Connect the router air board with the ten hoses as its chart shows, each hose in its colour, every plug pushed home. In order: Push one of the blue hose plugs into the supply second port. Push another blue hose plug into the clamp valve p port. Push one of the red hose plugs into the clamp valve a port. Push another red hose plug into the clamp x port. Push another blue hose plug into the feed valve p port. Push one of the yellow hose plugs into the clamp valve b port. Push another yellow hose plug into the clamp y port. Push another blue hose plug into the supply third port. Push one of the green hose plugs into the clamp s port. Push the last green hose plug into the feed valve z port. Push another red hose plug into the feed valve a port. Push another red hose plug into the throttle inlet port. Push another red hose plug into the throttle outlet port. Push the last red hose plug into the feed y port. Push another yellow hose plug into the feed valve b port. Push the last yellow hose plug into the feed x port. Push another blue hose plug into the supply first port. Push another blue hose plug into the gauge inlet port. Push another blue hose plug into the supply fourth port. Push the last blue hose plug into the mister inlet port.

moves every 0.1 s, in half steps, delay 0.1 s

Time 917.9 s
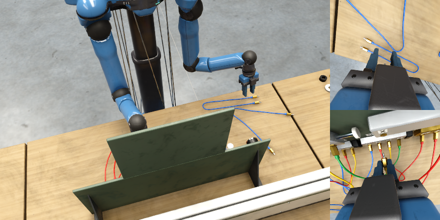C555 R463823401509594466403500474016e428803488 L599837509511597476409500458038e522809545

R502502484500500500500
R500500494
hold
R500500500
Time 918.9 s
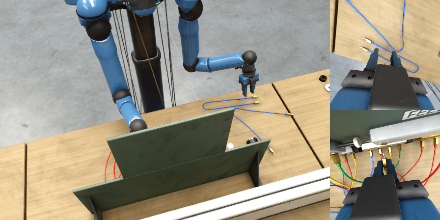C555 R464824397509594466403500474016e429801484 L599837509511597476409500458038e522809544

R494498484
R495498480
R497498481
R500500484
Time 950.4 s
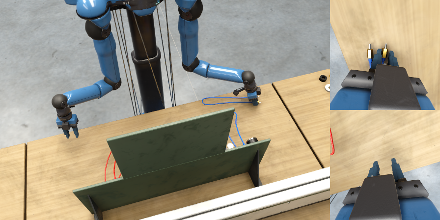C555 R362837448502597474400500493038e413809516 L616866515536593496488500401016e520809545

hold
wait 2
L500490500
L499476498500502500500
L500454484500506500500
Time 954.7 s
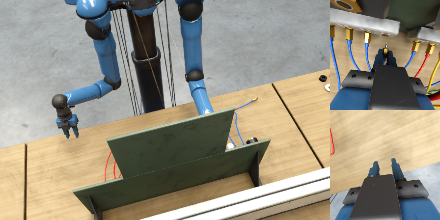C555 R361837448502597474400500492038e413809516 L544852417509593465403500475016e524804517

L512500485
L508498485
L505498487
L504498483
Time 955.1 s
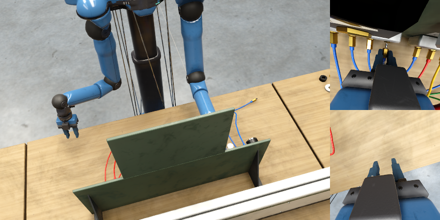C555 R362837448501597474400500492038e413809516 L547853414509593465403500475016e525803513

L505498481498500500500
L504496485
hold
R500500498
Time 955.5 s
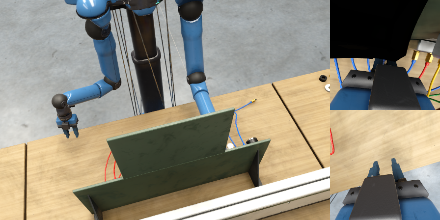C555 R361837448502597474400500492038e413809516 L547853412509593465403500475016e526801510

hold
L502496490
L503496486
L507496481494500499500
L508496475
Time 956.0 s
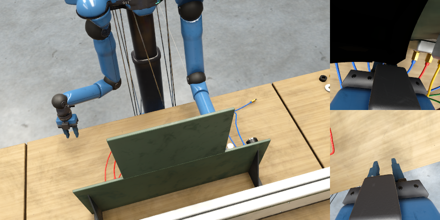C555 R361837448502597474400500492038e413809516 L547853412509593465403500475016e526801510

L509494471492498498500
L510494470
L506494475
hold
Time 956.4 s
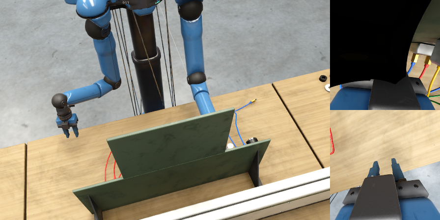C555 R361837448502597474400500492038e413809516 L547853410509593465403500475016e526801508

hold
L506496485496500499500
L504498493498500500500
hold
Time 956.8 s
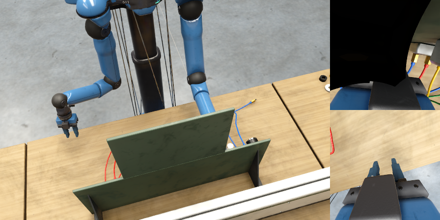C555 R361836448502597474400500493038e413809516 L547853410509593465403500475016e526800508

L502498492
hold
hold
L500500498498500500500
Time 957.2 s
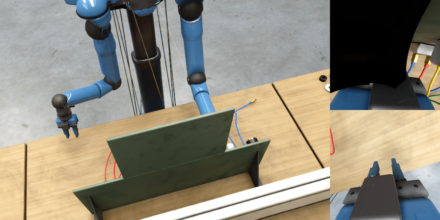C555 R361837448502597474400500493038e413809516 L547853410509593465403500475016e526801509

L499500504500500500500
L499500506
hold
hold
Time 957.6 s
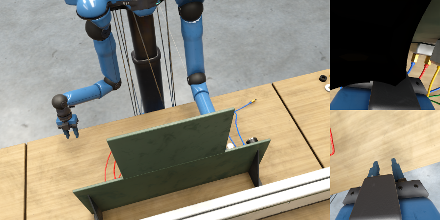C555 R362837447501597474400500493038e413809516 L547853410509593465403500475016e526801510

L500500500
L501500496500500500511
hold
hold
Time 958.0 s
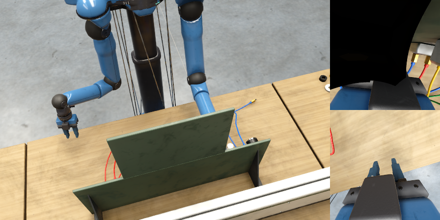C555 R361837448502597474400500492038e413809516 L547853410509593465403500475016e526801509

hold
hold
L499492506
L497480512
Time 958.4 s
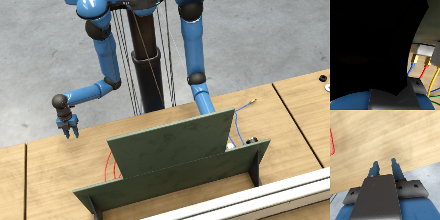C555 R362837448501597474400500492038e413809516 L548853410509593465403500475027e526801509

L495464521
L492448531
L491430537
L489416543
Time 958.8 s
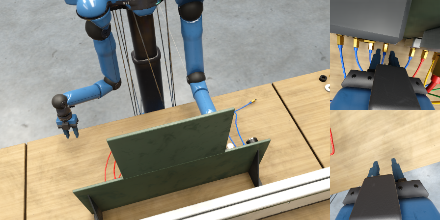C555 R361837448502597474400500492038e413809516 L546843415509593465403500475027e525803514

L489406545
L493408550502496500511
L510426558503482503500
L530452568505468505500
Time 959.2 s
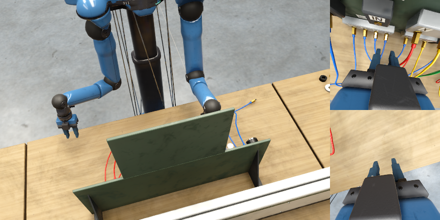C555 R361837448502597474400500493038e413809516 L544826424510593465404500474027e525804516

L550478579507454506500
L566496589507442506500
L573506593505436505500
L575506594503434503500
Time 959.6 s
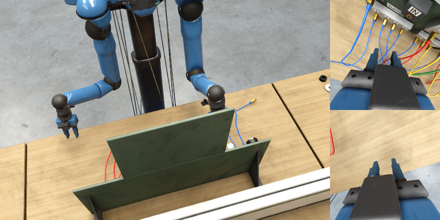C555 R361837448502597474400500492038e413809516 L554819441516595472417497444038e526806523

L575504594502434500500
L573504593500434498500
L573506595499434498500
L575506596497434495500
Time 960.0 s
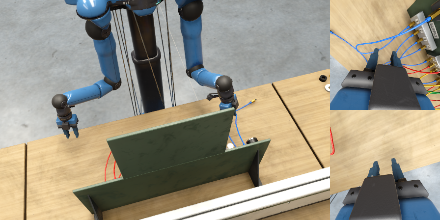C555 R362837448502597474400500492038e413809516 L570820461526595483454497411038e526807532

L575506594498434493500
L573510593498436493500
L568524588497446495500
L562540582499454496500
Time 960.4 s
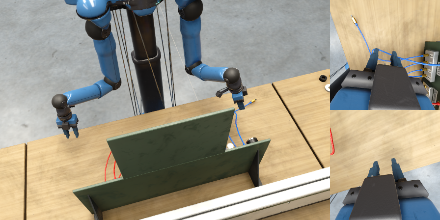C555 R361837448502597474400500492038e413809516 L586822482534594495501495400038e524808538

L557556577502462499500
L553570574504470501500
L554574572504472501500
L552574571506472501500
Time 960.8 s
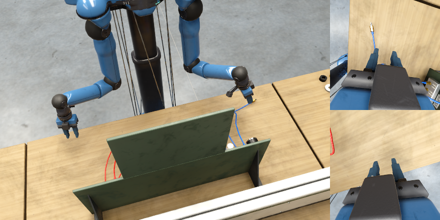C555 R361837448502597474400500492038e413809516 L598833499534594506529495404038e522809543

L551572569506474501500
L546568563504476499500
L533550548504482499500
L521530530502490499500
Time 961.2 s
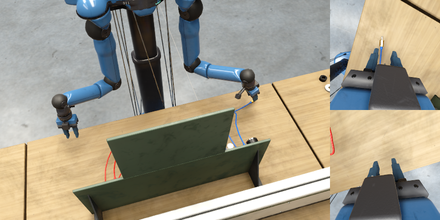C555 R362837448502597474400500492038e413809516 L609849513531594515547499412038e523809543

L511514515502494499500
L504506507
hold
hold
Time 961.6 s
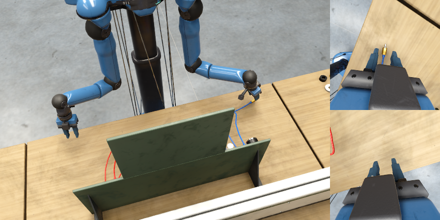C555 R361837448502597474400500492038e413809516 L612853517531593519552500415038e524809543

hold
L498510500500500500492
L499522498
L497534495
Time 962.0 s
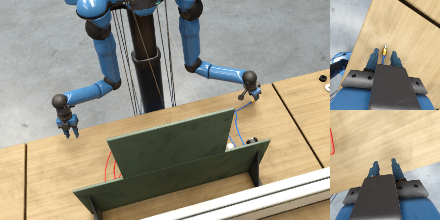C555 R362837448502597474400500492038e413809516 L612855517531593519552500415038e524809543

L497540495
L499540498498500500500
L498534500
L498522500
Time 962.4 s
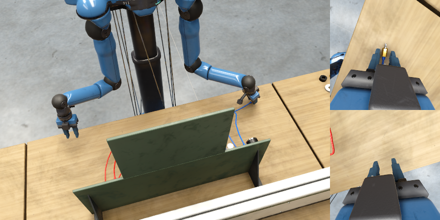C555 R362837448502597474400500492038e413809516 L612864517531593519552500415030e523809543

L500512500
hold
hold
hold
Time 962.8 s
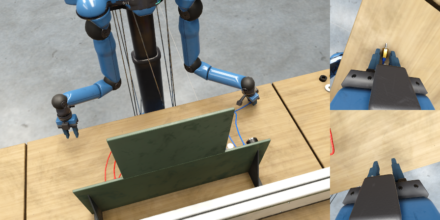C555 R361837448502597474400500493038e413809516 L611866517531593518552500415030e523809543

L500502500500500500471
hold
hold
hold
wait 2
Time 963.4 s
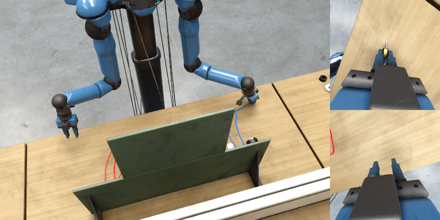C555 R361837448502597474400500492038e413809516 L611866517531593518552500415016e523809543

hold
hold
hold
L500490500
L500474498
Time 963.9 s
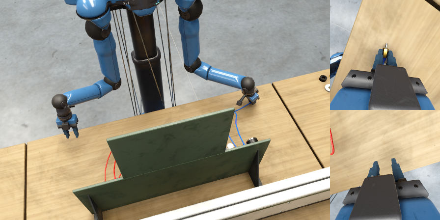C555 R361837448502597474400500493038e413809516 L611866517531593518552500415016e523809543

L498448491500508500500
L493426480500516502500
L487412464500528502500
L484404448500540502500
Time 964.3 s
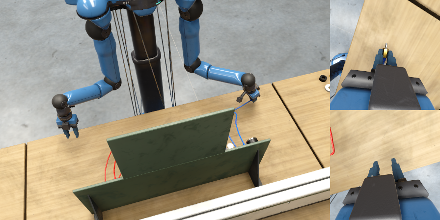C555 R362837448501597474400499493038e413809516 L611855514531594516547499412016e523809543

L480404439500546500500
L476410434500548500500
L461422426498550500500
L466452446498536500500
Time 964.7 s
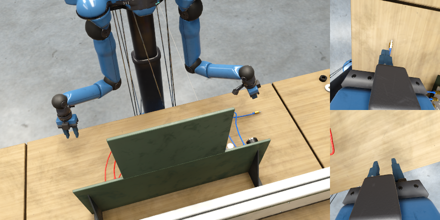C555 R361837448501597474400500493038e413809516 L606834502535594505515499401000e525808541

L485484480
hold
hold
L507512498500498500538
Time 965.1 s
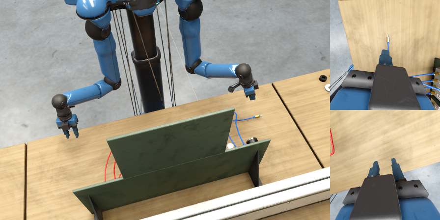C555 R361837448502597474400500492038e413809516 L602828495536593498500498400000e525808541

L512528493500494500500
L522552485500488500500
L530574481502484500500
L535582478502482500500
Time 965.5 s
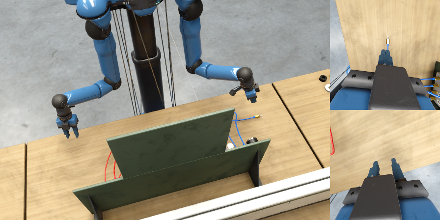C555 R361837448502597474400500492038e413809516 L605837492535594501506499400015e527808539

L534578480500484500500
L524558486500488498500
L515536491500492498500
L507516496
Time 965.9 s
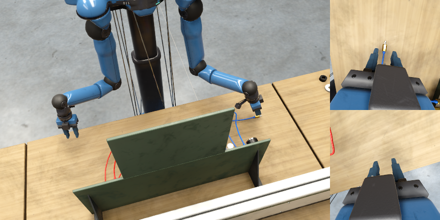C555 R362837448501597474400500492038e413809516 L611851489535594506516500401038e530808536

hold
L500500500
hold
L500500500
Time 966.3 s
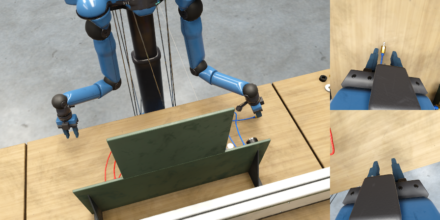C555 R361837448502597474400500492038e413809516 L612853488535593506518500402038e531807535

hold
L500502500500500500491
L500510502500498500500
L499520504
L499534504500498500500
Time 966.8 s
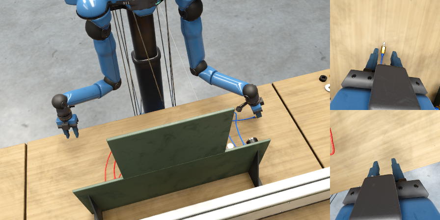C555 R362837448502597474400500492038e413809516 L612855488535593507519500402031e531807535

L501542504500498500500
L501540502
L500534502
L500522500
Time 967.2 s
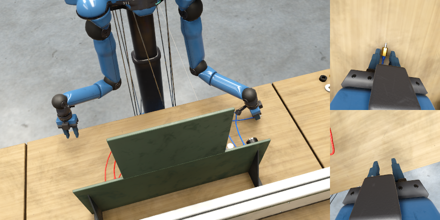C555 R362837448502597474400500492038e413809516 L612864489535593507520500402029e530808536

L500510500
L500504500
hold
hold
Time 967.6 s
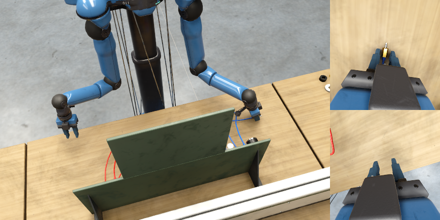C555 R361837448502597474400500492038e413809516 L612866489535593507519500402029e530808536

L500502500500500500471
hold
hold
hold
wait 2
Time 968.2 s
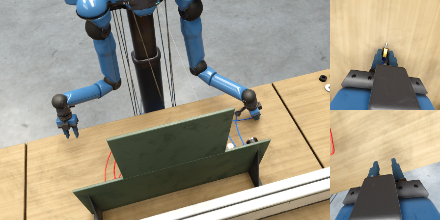C555 R361837448502597474400500492038e413809516 L612866489535593507520500402016e530808536

hold
hold
L499500512500498500500
L496496530500494500500
L493492552500490500500
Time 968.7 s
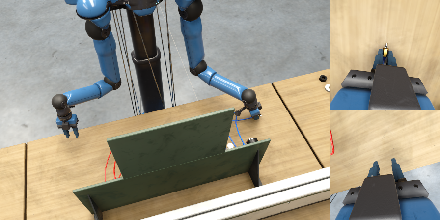C555 R361837448502597474400500493038e413809516 L612866490535593507520500402016e530808536

L492488570500488500500
L490484580500486500500
L488478578500488498500
L484456554
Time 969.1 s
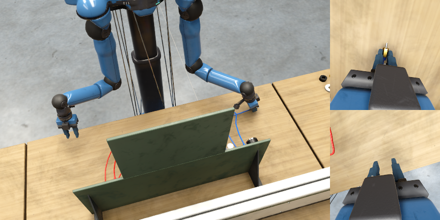C555 R362837448502597474400500492038e413809516 L610863506534593510530499405016e521809544

L478432528502502500500
L476408504502510500500
L474394487502516500500
L470392474500520502500
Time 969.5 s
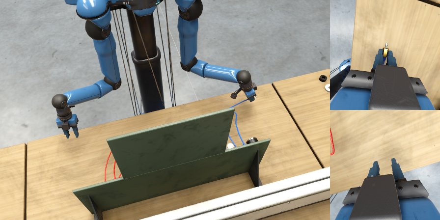C555 R361837448501597474400500493038e413809516 L606849512535593510528500404016e518809546

L464400462500526502500
L457418443498536500500
L450434423496546499500
L443444409494554499500
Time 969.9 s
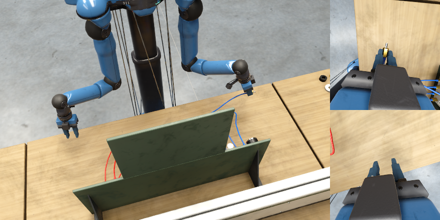C555 R362837448501597474400500493038e413809516 L598828504537593502508499400016e519809545

L439448402493558496500
L437452399494558492500
L437452399494558490500
L435462401496558491500
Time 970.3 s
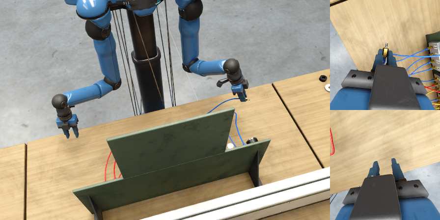C555 R362837448501597474400500493038e413809516 L585816483537591483467496406016e521809543

L432476404498556491500
L427498407503556497500
L420520409510554502500
L418532411511554505500
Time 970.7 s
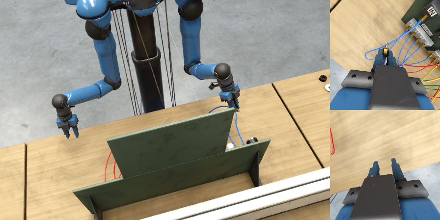C555 R362837448501597474400500493038e413809516 L570811463532589468431499428016e523808537

L418534411509552504500
L421534412507550504500
L434530413505546505500
L460524413503532505500
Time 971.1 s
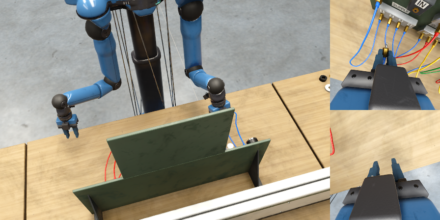C555 R362837448501597474400500493038e413809516 L552820442515593466407501463016e524806526

L487516414500518502500
L503510422
L510506437
L508504461
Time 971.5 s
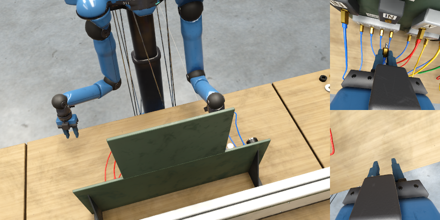C555 R361837448501597474400500493038e413809516 L549823426510593465404500474016e526804516

L503500480
L500498492
hold
L500500500
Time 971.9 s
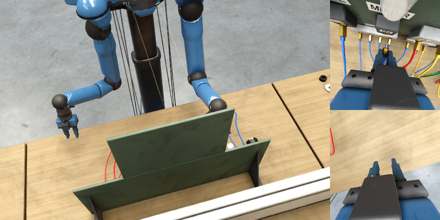C555 R362837448502597474400500492038e413809516 L550824420510593465403500474016e527802512

hold
hold
hold
hold
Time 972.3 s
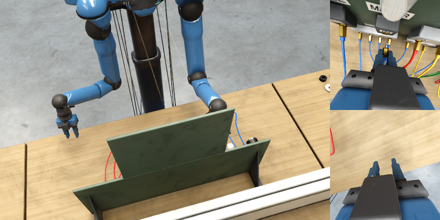C555 R362837448502597474400500492038e413809516 L550824420510593465403500474016e527802512

L508500494
L514500487
L514500485
L512498485
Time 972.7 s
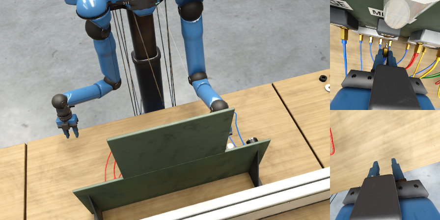C555 R361837448502597474400500493038e413809516 L552824418510593465404500474016e528801510

L508500485
L504500485
L504498483
L505496481
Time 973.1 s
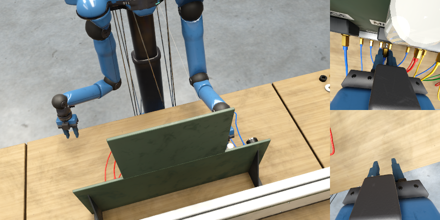C555 R362837448502597474400500492038e413809516 L554824415509593465403500474016e529800507

L504496483
L503496488496500499500
hold
hold
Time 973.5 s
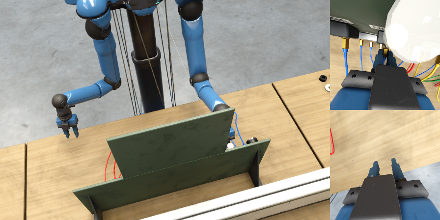C555 R361837448502597474400500492038e413809516 L554824414509593466403500474016e530799505

hold
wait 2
L504496485
L505496479494500499500
L506496475
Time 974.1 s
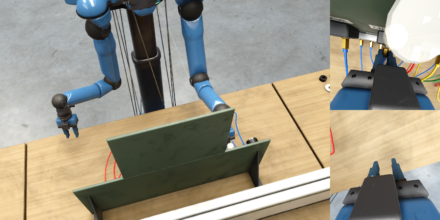C555 R361837448502597474400500492038e413809516 L554824414509594466403500474016e530799505

L509496471492500498500
L510496468
L507496473
L506496475
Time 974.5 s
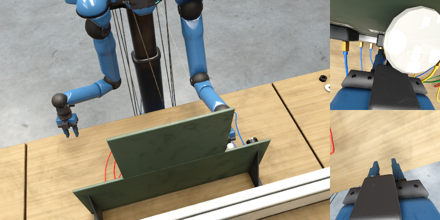C555 R361836449502597474400500492038e413809516 L555824412509593465403500474016e530798504

hold
L504500483494500499500
L502500492496500499500
L502502492
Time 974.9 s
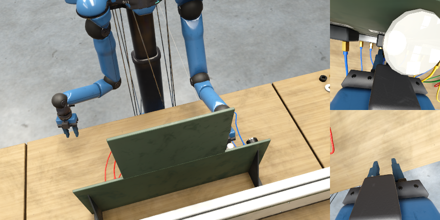C555 R361836449502597474400500492038e413809516 L555824412509593466403500474016e530798504

hold
hold
L500502498498500500500
L499502504500500500500
